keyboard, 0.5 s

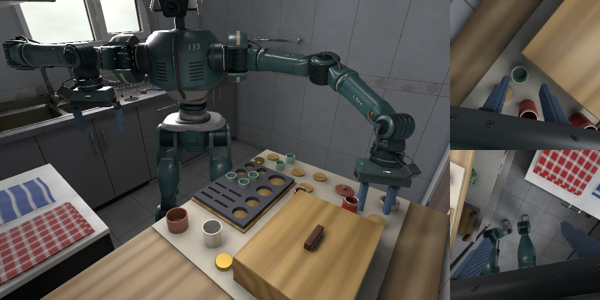R -382 288 681, 0 100 0, -100 0 5, 110. L 366 433 470, -6 98 -20, -97 -1 25, 48. Base. Camera 534, -1 48 88, 100 3 0

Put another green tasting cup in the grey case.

L> d7 f30 s3 q2
